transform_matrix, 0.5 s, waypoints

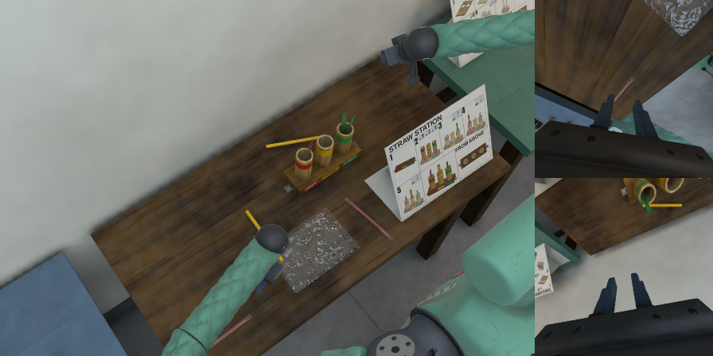R 772 -385 445, 53 -11 -84, 21 98 0, 26. L 533 291 157, -6 35 -93, -94 -33 -7, 32. Base. Camera 27 617 1876, 39 -29 -87, -60 -80 0
right matrix: -0.820 0.208 0.533 0.772 0.176 0.978 -0.112 -0.385 -0.545 0.002 -0.839 0.445; gripper: 0.026
left matrix: 0.335 -0.940 -0.059 0.533 -0.874 -0.334 0.354 0.291 -0.352 -0.067 -0.933 0.157; gripper: 0.032
base: 0.000 0.000 0.000

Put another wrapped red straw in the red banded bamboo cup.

right matrix: -0.820 0.208 0.533 0.772 0.176 0.978 -0.111 -0.385 -0.544 0.003 -0.839 0.445
left matrix: 0.015 -1.000 -0.014 0.504 -0.875 -0.020 0.483 0.339 -0.483 0.005 -0.876 0.056
